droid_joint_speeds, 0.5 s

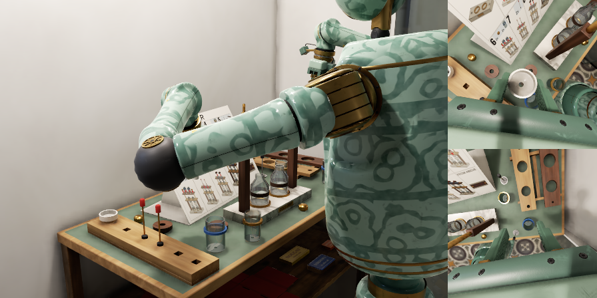R joints 78 85 -51 109 134 -123 66, 422 -465 310, 17 0 -98, 0 -100 0, 54. L joints 73 44 -65 113 104 -89 20, 491 110 202, 18 -44 -88, -93 -36 -1, 49. Torso joints 302. Base. Camera -215 984 564, 55 -79 -27, -82 -57 -2

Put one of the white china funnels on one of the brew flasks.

[0.00, 0.00, 0.00, 0.00, 0.00, 0.00, 0.00, 0.51, 0.25, -0.46, -0.38, 0.37, -0.18, -0.27, 1.16, 0.65, 0.000, 0.000, 0.000, 0.000]
